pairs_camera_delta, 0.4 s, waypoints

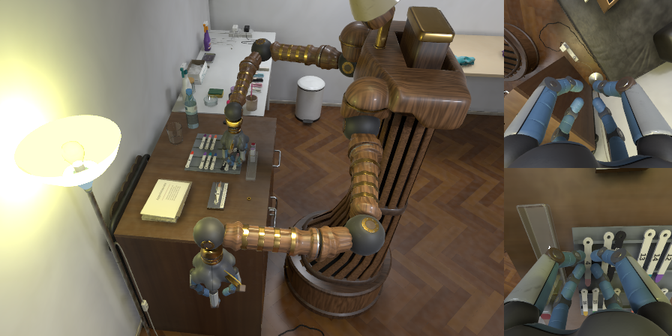R -79 -35 1819, 0 75 66, -61 -53 59, 21, tips 0 -20 180, 20 0 179, 0 20 180, -21 0 179. L -107 376 1144, 1 74 67, 3 67 -74, 33, tips 0 26 179, 26 0 179, 0 -26 178, -27 0 179. Base. Camera 2062, 0 -74 -67

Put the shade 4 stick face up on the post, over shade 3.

R: position x=+0 y=+0 z=+0 rotation rx=+0.4 ry=-0.4 rz=-0.3 grip=-21 thumb thumb_x=+0 thumb_y=+6 thumb_z=-4 index index_x=-9 index_y=+0 index_z=-5 middle middle_x=-1 middle_y=-10 middle_z=-6 ring ring_x=+9 ring_y=+0 ring_z=-5 | L: position x=+0 y=+0 z=+0 rotation rx=+0.0 ry=+0.4 rz=+0.4 grip=-1 thumb thumb_x=+0 thumb_y=-1 thumb_z=-1 index index_x=+0 index_y=-1 index_z=+0 middle middle_x=+0 middle_y=+0 middle_z=+0 ring ring_x=+0 ring_y=+0 ring_z=+0 | base forward=+0 left=+0 turn_left=+0.0
